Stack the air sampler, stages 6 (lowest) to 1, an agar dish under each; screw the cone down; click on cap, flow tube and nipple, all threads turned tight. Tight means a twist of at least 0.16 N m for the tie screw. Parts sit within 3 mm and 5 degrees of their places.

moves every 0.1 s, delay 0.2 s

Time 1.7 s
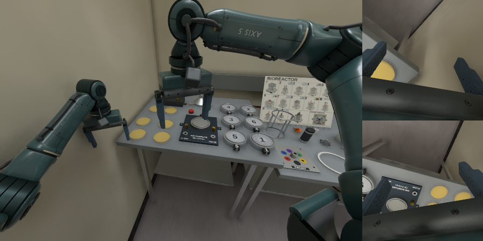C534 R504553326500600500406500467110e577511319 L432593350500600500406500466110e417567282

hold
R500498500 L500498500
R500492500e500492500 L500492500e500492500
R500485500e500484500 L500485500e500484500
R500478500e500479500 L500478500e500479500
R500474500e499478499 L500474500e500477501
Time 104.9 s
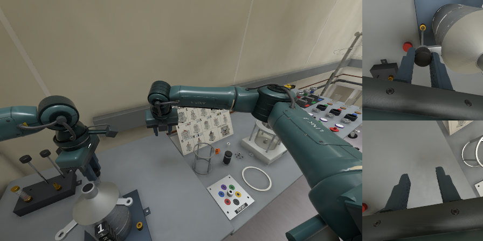C534 R483591360494594534598500518042e560541330 L435591314499600502506502400024e383532259

L501500500499559500500e500503501
L501500500499559500500
L501500499499560500500
L501500499499560500500e501500501
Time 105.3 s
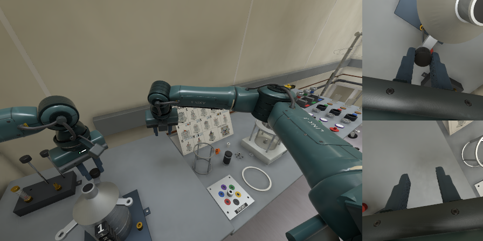C534 R483591361494594534598500518042e560541330 L435591315499600502427500432024e383534259

L501500499499559500500
L501500499499559501500
L501500499499555501500
L501500499499535501500
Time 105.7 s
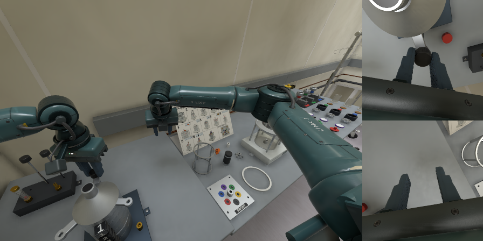C534 R483591360494594534598500518042e560541330 L435591314499600502401499513024e383534259

L500500499500513501500
hold
hold
L500500500500498500510
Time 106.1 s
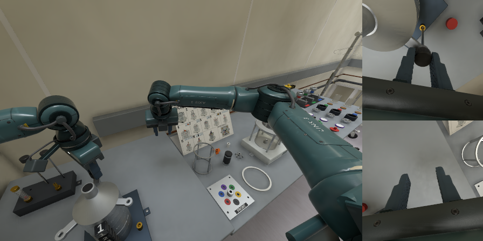C534 R483591360494594534598500518042e560541330 L435591314499600502415498553024e383535259

L500500500500493500508
L500500500500473501500
L500500500500452501500e501496501
L500500500500442500500
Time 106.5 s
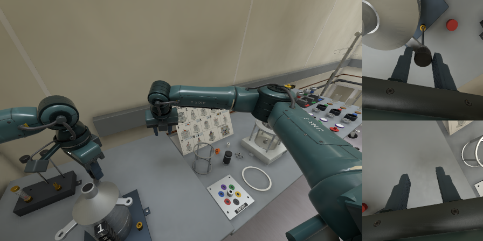C534 R483591361494594534598500518042e560541330 L435591314499600501411499545032e383535259

L500500500500441500500
L500500499500441500500e500495499
L500500500501441500500
L500500500501440500500
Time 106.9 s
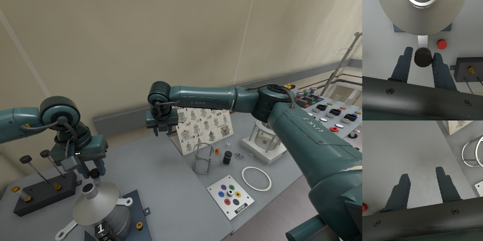C534 R483591361494594534598500518042e560541330 L435591314499600501407499464032e383535260

L500500500500441500500
L500500500500441500500e501495500
L500500500500440500500
L500500500500441500500
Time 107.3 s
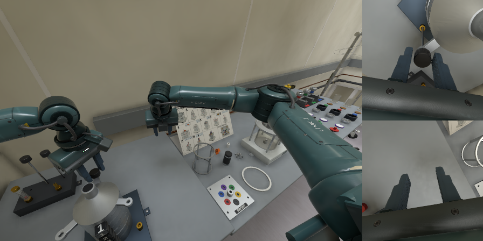C534 R483591361494594534598500518042e560541330 L435591314499600501469501405032e383533260

L500500500500441500500
L500500500501441500500
L500500500501441500500e501493499
L500500500500441500500
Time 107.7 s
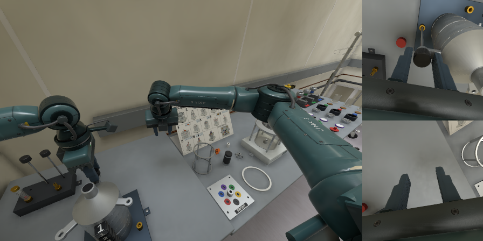C534 R483591361494594534598500518042e560541330 L435591314499600501554501416032e384532260

L500499500500441500500
L500500500500441500500
L500500500500441500500
L500500500500440500500
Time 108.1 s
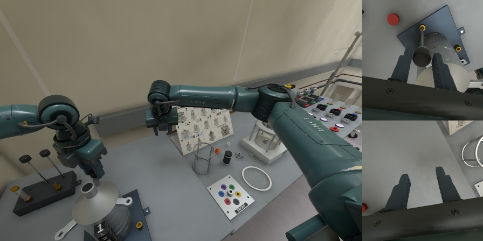C534 R483591360494594534598500518042e560540330 L435591314499600501599501487032e384529259

L500500500500440501500e501494500
L500500500500441501500
L500500500500441500500
L500500500500441500500e501493499
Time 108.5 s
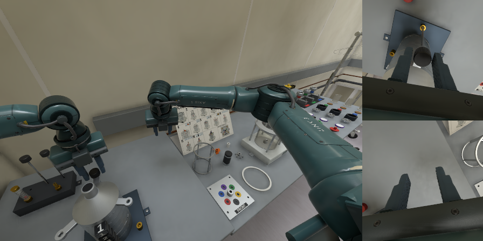C534 R483591361494594534598500518042e560541330 L435591314499600501573500568032e384528259

L499500500500441500500
L500500500501441500500
L500500500500445501487
L500500500500467500500
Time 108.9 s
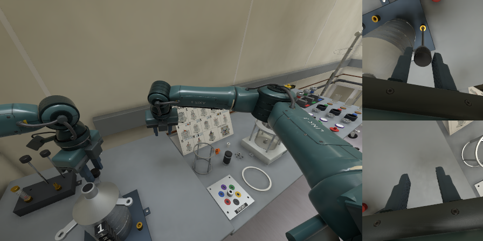C534 R483591361494594534598500518042e560541330 L435591314499600501494499600032e385525259

L500500500500494500500
L500500499500525500500
L500500500500548500500e500503501
L500500500500557500492
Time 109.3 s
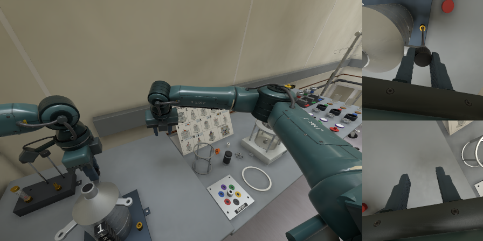C534 R483591360494594534598500518042e560541330 L435591314499600501462498593025e385525259

L500500500500559500500
L500500500499559500500
L500500500499560500500e500503501
L500500500499559500500
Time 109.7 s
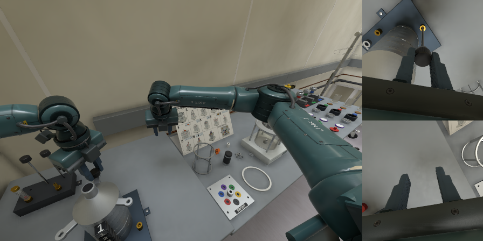C534 R483591361494594534598500518042e560541330 L435591314499600502544499590024e385527259

L500500500499559500500
L500500500499559500500
L501500500499559500500e500502501
L501500500500559500500
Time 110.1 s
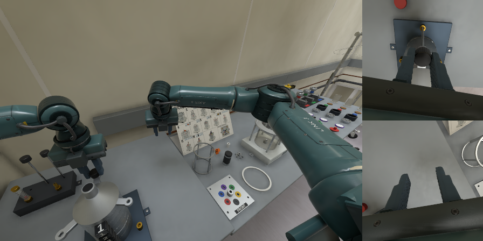C534 R483591361494594534598500518042e560541330 L435591314499600502597501523024e384529259

L501500500500559500500
L501500500500559500500
L501500500500559500500
L501500500499559500500e501500501
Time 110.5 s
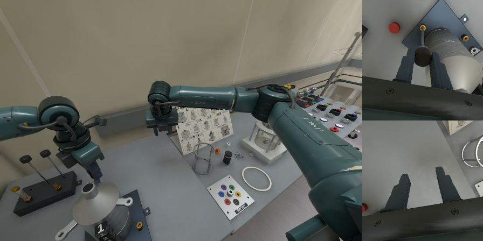C534 R483591361494594534598500518042e560541330 L435591314499600502580502441024e384531259

L501500500499560500500
L501500500500559500500
L501500500500559500500
L501500500499559500500
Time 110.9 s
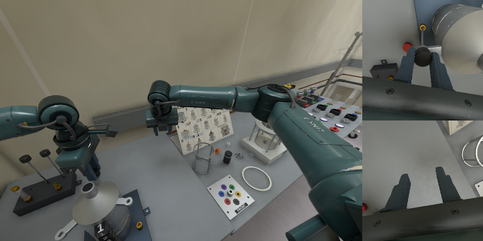C534 R483591360494594534598500518042e560541330 L435591314499600502505502400024e384531259

L501500500499559500500e501502502
L501500500500559500500
L501500500499560500500
L501500500499560501500e501502502
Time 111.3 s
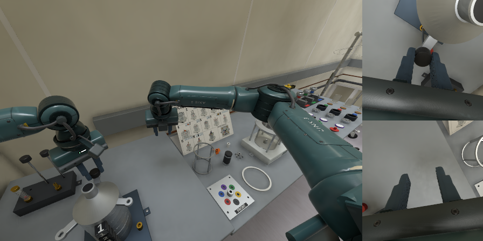C534 R483591361494594534598500518042e560541330 L435591315499600502427501432024e383534259

L501500500500559500500
L501500500500559500500
L501500500500555500500e501500501
L501500500500535500500
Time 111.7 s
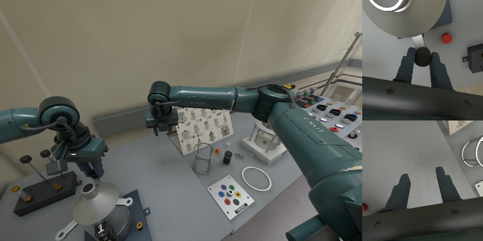C534 R483591361494594534598500518042e560541330 L435592315499600501401499513024e383535259

L501500500500513501500
hold
L500500500500500500500
hold
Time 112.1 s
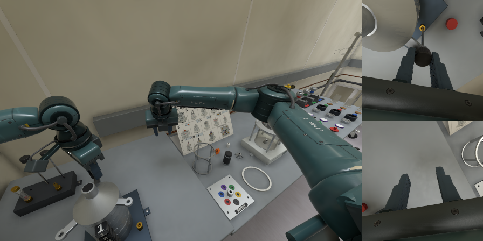C534 R483591360494594534598500518042e560541330 L435591315499600501415498553024e383535260

hold
L501500500500498500510
L501500500500493500508
L500500500500473500500
L499500500500452500500
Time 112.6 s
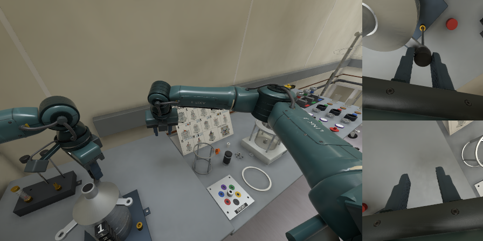C534 R483591361494594534598500518042e560541330 L435591315499600501414499551032e383535260

L499500500500443500500
L500500500500441500500
L500500500500441500500e501495500
L500500500500441500500
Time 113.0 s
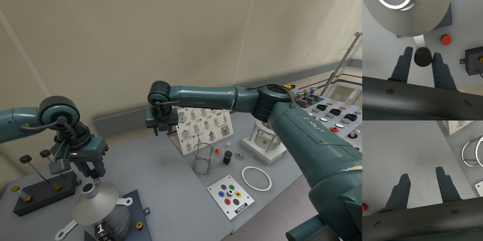C534 R483591361494594534598500518042e560541330 L435591315499600501401499485032e383535260

L500500500501440500500
L500500500500441500500
L500500500500441500500e501494500
L500500500500441501500
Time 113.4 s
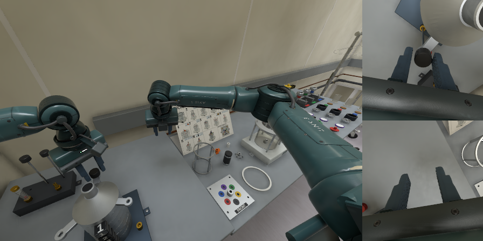C534 R483591361494594534598500518042e560541330 L435591314499600502449501414032e383533259

L500500499500441500500
L500500500500441500500
L500500500501441500500
L500500500501441500500
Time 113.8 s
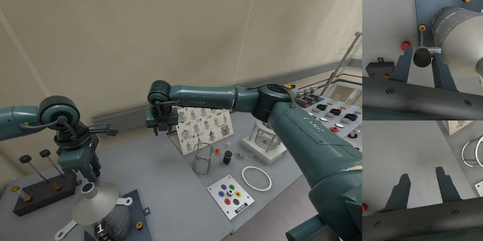C534 R483591361494594534598500518042e560541330 L435591314499600501533501406032e384531259

L500500500500441500500e501494500
L500500500500441500500
L500500500500441500500
L500500500500441500500
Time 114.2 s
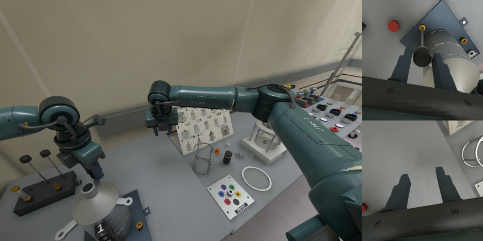C534 R483591361494594534598500518042e560541330 L435591314499600501594501466032e384530259

L500500500500440500500
L500500500500441501500e502492500
L500500500500441501500
L500499500500441500500
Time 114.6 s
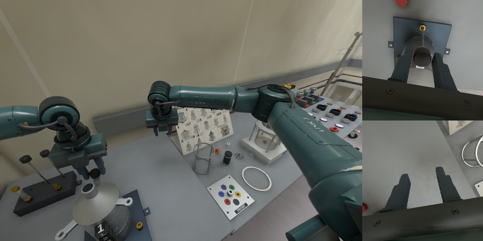C534 R483591360494594534598500518042e560541330 L435591314499600501586500551032e384529259

L500500500501440500500
L500500500501441500500
L500500500500441500500e502493500
L500500500500446500487
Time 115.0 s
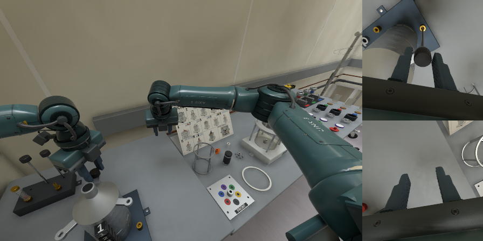C534 R483591361494594534598500518042e560541330 L435591314499600502516499599032e385526259

L500500500500467500500
L500500500500494500500
L500500499499524500500
L500500499499547500500
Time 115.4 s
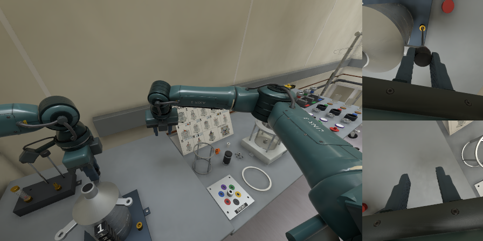C534 R483591361494594534598500518042e560541330 L435591315499600502457498590025e385524259

L500500500500557500492
L500500500500559500500e499504500
L500500500499559500500
L500500500499560500500
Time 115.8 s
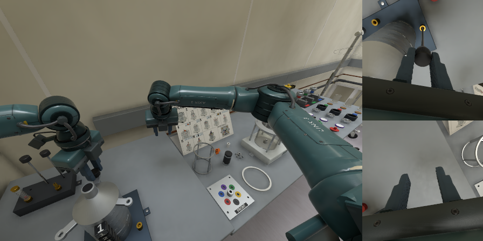C534 R483591361494594534598500518042e560541330 L435591314499600502523499597024e385526259

L500500500499559500500
L500500500499559500500e500502501
L500500500499559500500
L500500500499559500500
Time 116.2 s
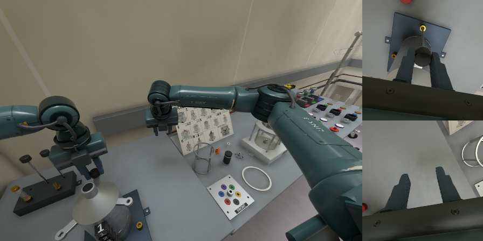C534 R483591361494594534598500518042e560541330 L435591314499600502589500545024e384529259

L501500500499560500500
L501500500499559500500e500503501
L501500500500559500500
L501500500500559500500
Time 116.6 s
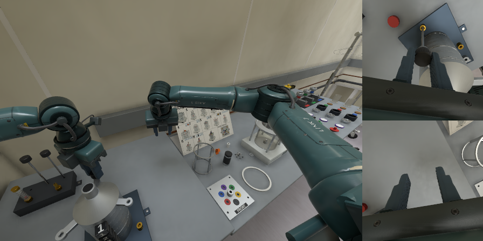C534 R483591361494594534598500518042e560541330 L435592314499600501591502459024e384531259

L501500500499559500500
L501500500499559500500e501500501
L501500500500560500500
L501500500500559500500
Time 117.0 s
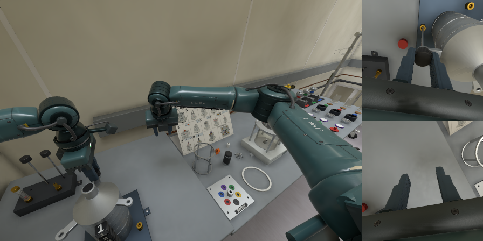C534 R483591361494594534598500518042e560541330 L435592314499600501527502404024e383532259

L501500500499559500500
L501500500499559500500
L501500500500560500500e501500501
L501500500500560500500
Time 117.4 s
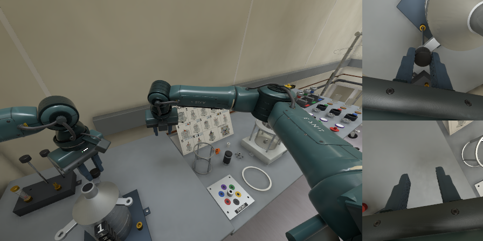C534 R483591361494594534598500518042e560540330 L435591315499600502444501417024e383533259

L501500499499559501500
L501500499499559501500
L501500499499559500500
L501500499500555500500e500499500
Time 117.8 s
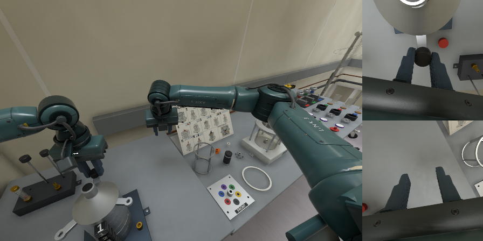C534 R483591360494594534598500518042e560540330 L435591314499600502400499491024e383534259

L501500499500535500500
hold
L500500500500502501500
hold
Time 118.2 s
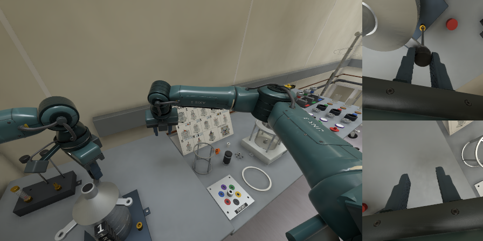C534 R483591360494594534598500518042e560541330 L435591314499600502415499552024e383535259

hold
L500500499500498500510
L500500499500493500508
L500500500500474501500
L500500500500455501500
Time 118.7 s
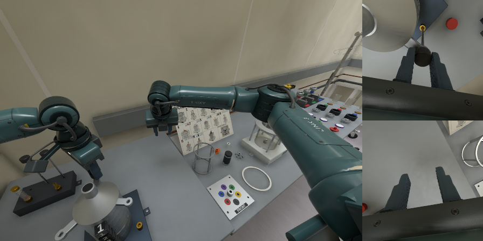C534 R483591360494594534598500518042e560541330 L435591314499600502414499552025e383535259

L500500500500445500500
L500500500500443500500
L500500500500443500500
L500500500500443500500e500494499
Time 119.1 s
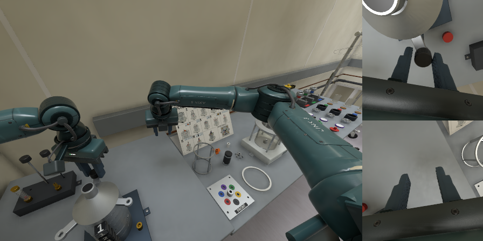C534 R483591360494594534598500518042e560541330 L435591314499600501400499498032e383535259

L500500500501444500500
L500499501501444500500
L500500500500443500500
L500500500500443500500
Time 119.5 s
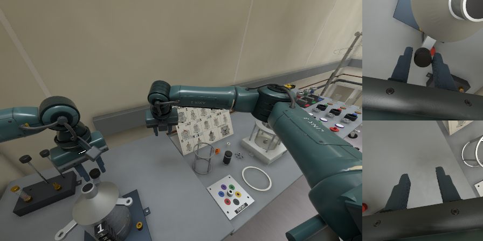C534 R483591361494594534598500518042e560541330 L435591314499600501435500424032e383533259

L500500500500444500500
L500500500500443500500e500495499
L500500500501443500500
L500500500501444500500
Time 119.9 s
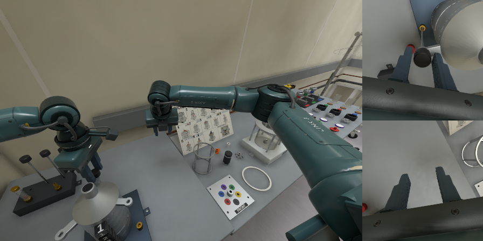C534 R483591361494594534598500518042e560541330 L435591314499600501514501401032e384533260

L500500500500444500500
L500500500500443500500e501495500
L500500500500443500500
L500500500500443500500
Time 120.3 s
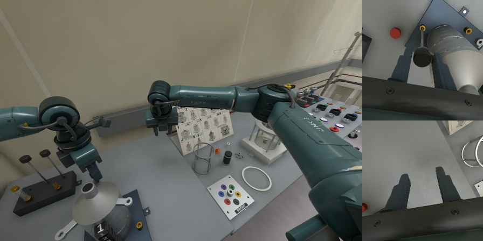C534 R483591361494594534598500518042e560541330 L435591314499600501583502444032e384531259

L500500500500443500500
L500500500500444500500e501495500
L500500500500444500500
L500500500500443501500
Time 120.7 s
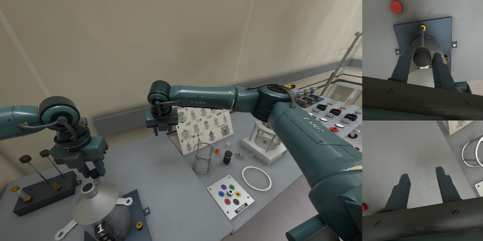C534 R483591361494594534598500518042e560541330 L435591314499600501597501525032e384529259

L500500500500443501500
L500500500500447500487e501493499
L500500500500469500500
L500500500500495500500
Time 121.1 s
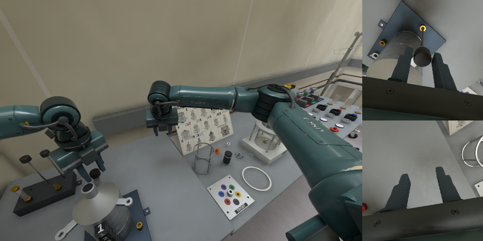C534 R483591361494594534598500518042e560541330 L435591314499600501546500589032e384528259

L500500500500523500500
L500500500500545500500
L500500500500554500492
L500500500500556500500
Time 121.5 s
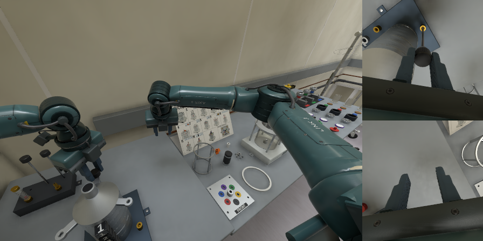C534 R483591360494594534598500518042e560541330 L435592314499600501534499594025e385527259

L500500500500556500500e500501500
L500500500500556500500
L501500500500556500500
L501500500499556500500
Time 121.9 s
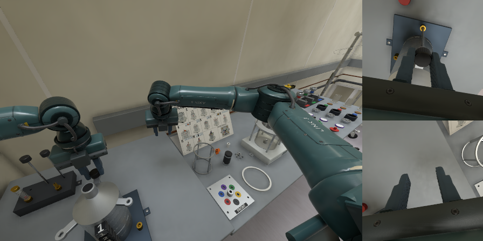C534 R483591361494594534598500518042e560541330 L435592314499600501592501540024e384529259

L501500500499556500500
L501500500499556500500
L501500500500556500500e500500500
L501500500500556500500
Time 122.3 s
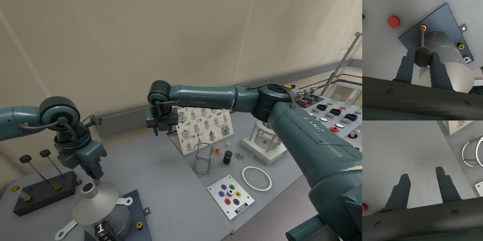C534 R483591361494594534598500518042e560541330 L435592314499600501591502459024e384531259

L501500500499556500500
L501500500499556500500
L501500500499556500500
L501499500499557500500
